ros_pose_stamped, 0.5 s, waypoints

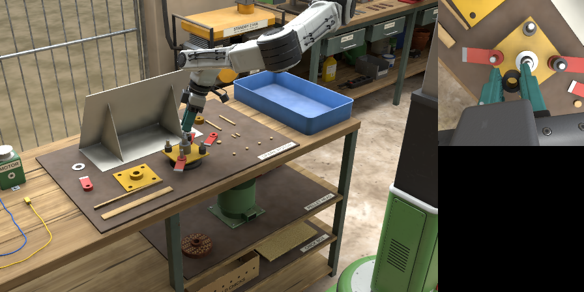R 552 410 165, 17 29 -94, 86 -50 0, 24. Base. Camera -629 1198 903, 68 -53 -50, -62 -78 -1
pose: {position: {x: 0.5524, y: 0.4098, z: 0.1654}, orientation: {x: -0.854, y: -0.491, z: -0.149, w: 0.085}}
gripper: {position: 0.0238}
base: {forward: 0.0000, left: 0.0000, turn_left: 0.000}

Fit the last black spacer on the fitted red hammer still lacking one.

pose: {position: {x: 0.5365, y: 0.4484, z: 0.1256}, orientation: {x: -0.854, y: -0.491, z: -0.150, w: 0.085}}
gripper: {position: 0.0125}
